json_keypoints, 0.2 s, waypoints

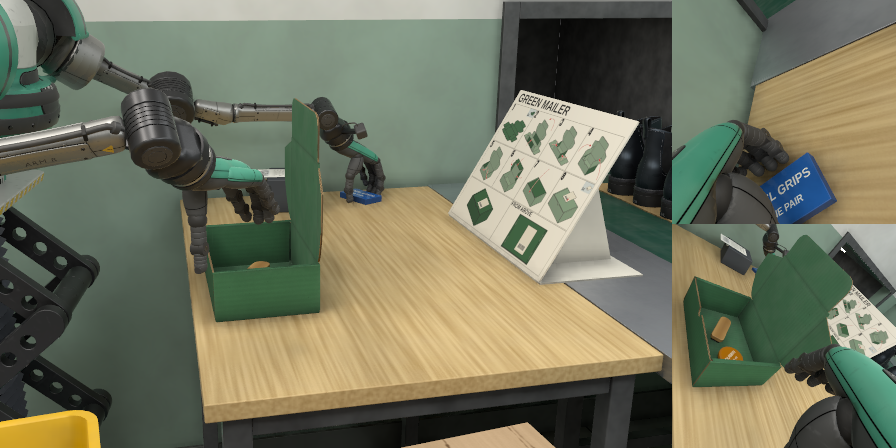R 418 -322 920, 12 23 -96, 48 84 26, 96, tips 15 -12 123, 21 106 124, 4 107 125, -13 107 121, -27 101 104. L 684 473 764, 0 1 -100, -83 -56 0, 66, tips 15 -6 125, 21 -86 126, 4 -87 125, -13 -88 121, -27 -90 109. Base. Camera 479 -1237 1211, 8 95 -29, 100 -8 0
{"right": {"points": [403.1, -350.1, 1035.7, 390.1, -370.8, 904.7, 445.7, -273.7, 935.2], "thumb": [15.1, -12.4, 123.0], "index": [20.8, 106.1, 124.1], "middle": [3.7, 106.7, 125.3], "ring": [-12.6, 107.2, 121.4], "little": [-27.2, 100.9, 104.0]}, "left": {"points": [684.4, 472.4, 884.4, 648.5, 449.1, 764.4, 719.4, 497.3, 764.5], "thumb": [15.2, -5.8, 124.6], "index": [20.6, -86.4, 125.6], "middle": [3.8, -86.6, 124.9], "ring": [-12.6, -88.2, 121.3], "little": [-27.4, -90.3, 108.8]}, "base": [0.0, 0.0, 0.000]}

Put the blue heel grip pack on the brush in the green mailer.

{"right": {"points": [403.4, -349.8, 1035.5, 390.4, -370.6, 904.5, 446.0, -273.4, 935.0], "thumb": [15.3, -11.9, 122.8], "index": [21.0, 106.7, 123.9], "middle": [3.5, 107.0, 125.5], "ring": [-12.5, 107.0, 121.4], "little": [-28.0, 104.1, 101.9]}, "left": {"points": [684.3, 472.7, 882.6, 647.8, 449.4, 762.7, 718.9, 497.8, 762.5], "thumb": [15.3, -6.4, 124.3], "index": [21.6, -87.1, 125.6], "middle": [3.9, -87.5, 124.5], "ring": [-12.6, -88.0, 121.3], "little": [-27.4, -90.3, 109.1]}, "base": [0.0, 0.1, 0.000]}
